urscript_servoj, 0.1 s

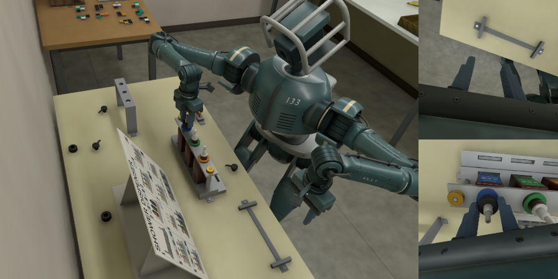R joints 100 67 -81 136 -75 100 -102, 304 -235 161, 0 0 -100, 13 99 0, 32. L joints 118 63 -96 109 109 -103 31, 400 291 231, 0 -1 -100, -30 -95 0, 44. Torso joints 293. Base. Camera 1009 407 995, -58 -43 -69, -67 74 9
servoj([1.7441, 1.1685, -1.4186, 2.3726, -1.3006, 1.7368, -1.7833]) # right
rq_move(182) # right
servoj([2.0632, 1.0932, -1.6738, 1.9063, 1.9014, -1.8053, 0.5397]) # left
rq_move(154) # left
set_torso([0.293])
set_base([0.000, 0.000, 0.0000])

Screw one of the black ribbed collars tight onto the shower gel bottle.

servoj([1.7806, 1.1725, -1.4616, 2.3706, -1.2950, 1.7190, -1.3117]) # right
rq_move(255) # right
servoj([2.0620, 1.0938, -1.6745, 1.9069, 1.9002, -1.8039, 0.5393]) # left
set_base([0.000, 0.000, -0.0002])
